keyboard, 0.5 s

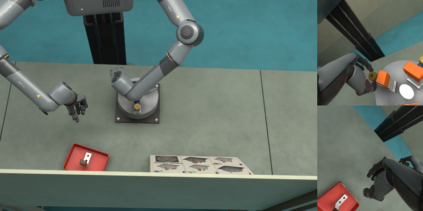R -280 1434 564, 16 85 -50, 14 48 87, 33, tips 16 22 123, 26 72 125, 6 72 124, -13 41 66. L -102 1490 758, 2 100 1, 31 0 -95, 18, tips 16 -23 123, 26 -71 125, 6 -45 65, -13 -42 58. Camera 1641, 4 92 40, 100 -5 0

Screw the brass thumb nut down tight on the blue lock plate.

R> x1 L> thumb 1 1 0 middle 0 1 6 ring 0 2 5
